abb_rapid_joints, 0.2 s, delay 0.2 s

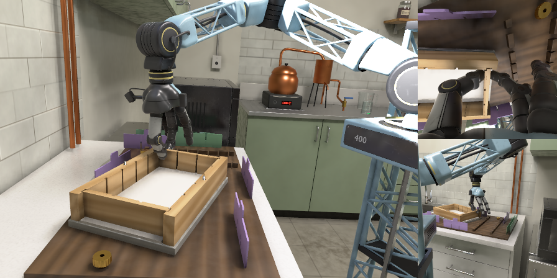R joints 72 64 75 104 114 -75 -22, 630 -283 86, -8 -3 -100, -69 -72 8, 5, tips 0 -16 175, 30 99 175, 0 13 177, -30 96 176. Torso joints 561. Camera 865 461 331, -42 -87 -26, -90 42 6
MoveAbsJ [72.5,64.0,74.9,104.3,113.6,-75.4,-22.1], vmax, fine, tool0;
g_MoveTo 5.2;
Set_thumb [0.0,-15.8,174.6];
Set_index [30.3,99.2,175.0];
Set_middle [0.0,12.6,177.0];
Set_ring [-30.3,95.6,175.7];
Set_torso [561.3];

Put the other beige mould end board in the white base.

MoveAbsJ [72.4,64.1,74.8,104.3,113.5,-75.3,-22.0], vmax, fine, tool0;
g_MoveTo 6.6;
Set_thumb [0.0,-16.9,174.6];
Set_index [30.3,99.0,175.1];
Set_middle [0.0,14.2,177.4];
Set_ring [-30.3,95.2,175.9];
